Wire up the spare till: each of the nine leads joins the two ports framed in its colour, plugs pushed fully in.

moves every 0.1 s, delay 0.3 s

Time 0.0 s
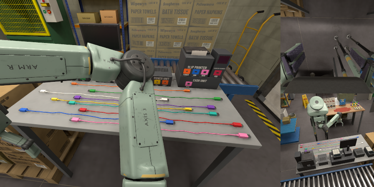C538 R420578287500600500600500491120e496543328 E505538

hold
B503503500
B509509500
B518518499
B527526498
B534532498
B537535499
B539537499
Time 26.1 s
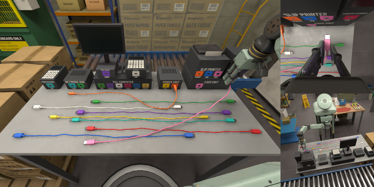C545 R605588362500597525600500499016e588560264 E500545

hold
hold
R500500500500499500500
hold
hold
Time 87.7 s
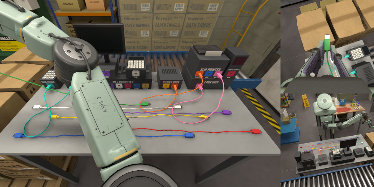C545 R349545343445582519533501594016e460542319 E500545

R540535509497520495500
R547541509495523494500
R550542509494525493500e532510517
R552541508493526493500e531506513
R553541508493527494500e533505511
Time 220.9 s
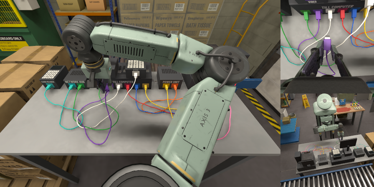C545 R462587349502597525600499496020e548545317 E500545

R498513522
R501511516
R500506509501500500500
R500503503
hold
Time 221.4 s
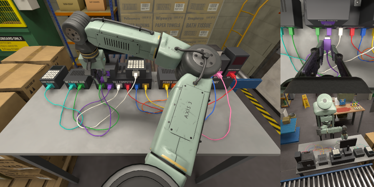C545 R455589364500597525600500501020e540548323 E500545

hold
R501499505
R501499510
R500500510
R500500508e497497500
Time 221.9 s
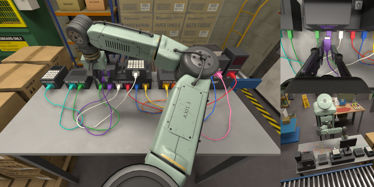C545 R455592367499597526600500501020e540550324 E500545

R500500507
R500499507
R500500508
R500500508
R500500510502500500500
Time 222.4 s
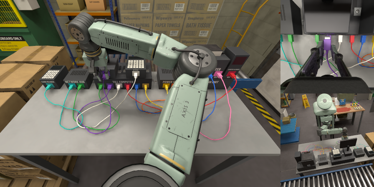C545 R455591372499597526600500501020e538549324 E500545

R500501514503500500500
R500501516504501500500
R500501514
R501500512504500501500
R501500510
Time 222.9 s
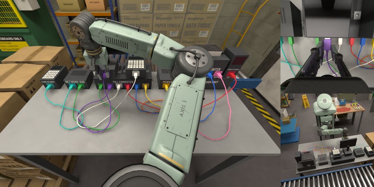C545 R455592376500597525600500501020e536550326 E500545

R501500505503500501500
R501500500501501501500
hold
R501500500
hold
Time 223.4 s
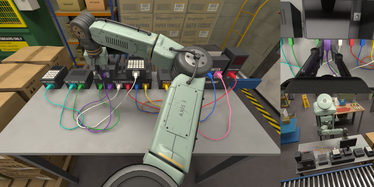C545 R455592376500597526600500501020e537550326 E500545

hold
R501500500500500499510
hold
hold
hold
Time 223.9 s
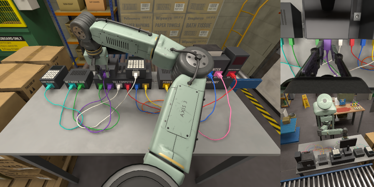C545 R455592375499597526600501501020e537550325 E500545

hold
hold
R499496498
R499489495e501493497
R500483489500500500512e501488495
R501480483e503487493
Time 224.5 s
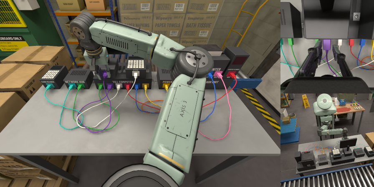C545 R455591375500597526600500501030e537550325 E500545

R500476475e505486491
R500472466e506484489
R500469459e506482488
R500467457500500500500e504481487
R500468458e503482488
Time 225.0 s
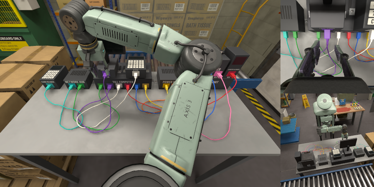C545 R455581365500596527600500501042e538544322 E500545

R500473463e501484490
R500479472e500487492
R500486482
R500493490
hold
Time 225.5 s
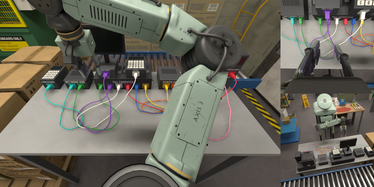C545 R455565344499596527600500501042e540535316 E500545

R500500499
hold
hold
hold
hold
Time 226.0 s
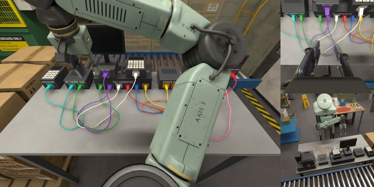C545 R455562340500596527600500501042e540532314 E500545

hold
hold
hold
hold
hold
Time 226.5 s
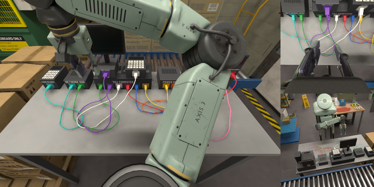C545 R455562340500596526600500501042e540532314 E500545

done
